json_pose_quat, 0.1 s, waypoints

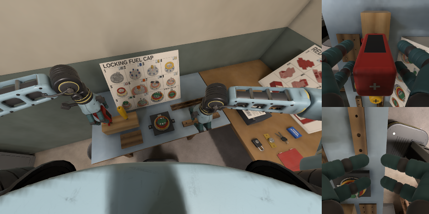R 330 -181 115, 0 0 -100, -96 -27 0, 13, tips 19 -15 109, 19 14 109, -19 15 109, -19 -14 109. L 342 269 178, 0 0 -100, 96 27 0, 61, tips 19 39 131, 19 -39 131, -19 -39 131, -19 39 131. Base. Head 0 60. Camera 120 0 633, 50 0 -87, 0 -100 0
{"right": {"position": [0.330, -0.181, 0.115], "rotation": [0.000, -0.796, 0.606, 0.000], "gripper": 0.013, "thumb": [0.019, -0.015, 0.109], "index": [0.019, 0.014, 0.109], "middle": [-0.019, 0.015, 0.109], "ring": [-0.019, -0.014, 0.109]}, "left": {"position": [0.342, 0.269, 0.178], "rotation": [0.001, 0.603, 0.798, 0.000], "gripper": 0.061, "thumb": [0.019, 0.039, 0.131], "index": [0.019, -0.039, 0.131], "middle": [-0.019, -0.039, 0.131], "ring": [-0.019, 0.039, 0.131]}, "base": [0.000, 0.000, 0.000], "head": [-0.001, 1.046]}

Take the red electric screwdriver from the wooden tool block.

{"right": {"position": [0.331, -0.181, 0.116], "rotation": [0.001, -0.798, 0.602, 0.001], "gripper": 0.014, "thumb": [0.019, -0.016, 0.110], "middle": [-0.019, 0.014, 0.109]}, "left": {"position": [0.342, 0.269, 0.177], "rotation": [0.001, 0.602, 0.798, 0.000], "gripper": 0.062, "thumb": [0.019, 0.040, 0.131]}, "head": [-0.002, 1.041]}
